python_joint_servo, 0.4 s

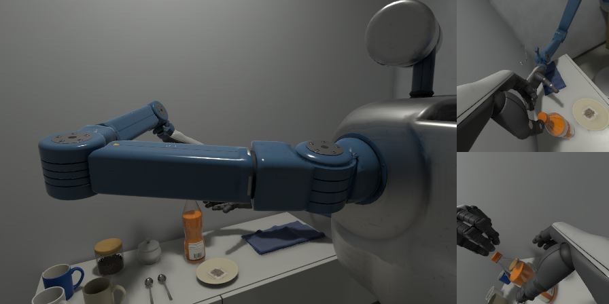R joints 35 17 -54 103 46 -25 80, 670 250 203, -16 98 -14, 99 16 -1, 133, tips 17 -10 176, 30 144 178, 6 144 178, -18 144 173, -39 141 149. L joints 104 69 -95 103 123 -70 -48, 651 340 320, 1 -1 -100, -19 98 -1, 59, tips 21 -26 177, 34 -107 178, 9 -107 178, -14 -57 94, -30 -55 84. Torso joints 449. Camera -349 626 636, 90 -39 -21, -40 -91 -5
right.servo_j([0.619, 0.298, -0.941, 1.796, 0.802, -0.433, 1.391])
right.gripper.move(0.133)
right.move_thumb(0.017, -0.010, 0.176)
right.move_index(0.030, 0.144, 0.178)
right.move_middle(0.006, 0.144, 0.178)
right.move_ring(-0.018, 0.144, 0.173)
right.move_little(-0.039, 0.141, 0.149)
left.servo_j([1.824, 1.205, -1.664, 1.800, 2.155, -1.221, -0.842])
left.gripper.move(0.059)
left.move_thumb(0.021, -0.026, 0.177)
left.move_index(0.034, -0.107, 0.178)
left.move_middle(0.009, -0.107, 0.178)
left.move_ring(-0.014, -0.057, 0.094)
left.move_little(-0.030, -0.055, 0.084)
torso.move(0.449)

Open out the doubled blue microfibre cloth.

right.servo_j([0.655, 0.328, -0.962, 1.806, 0.831, -0.450, 1.393])
right.gripper.move(0.132)
right.move_thumb(0.018, -0.009, 0.176)
right.move_middle(0.006, 0.144, 0.177)
right.move_ring(-0.017, 0.144, 0.173)
right.move_little(-0.039, 0.143, 0.148)
left.servo_j([1.915, 1.253, -1.698, 1.888, 2.030, -1.131, -0.507])
left.gripper.move(0.060)
left.move_index(0.034, -0.107, 0.179)
left.move_little(-0.031, -0.056, 0.084)
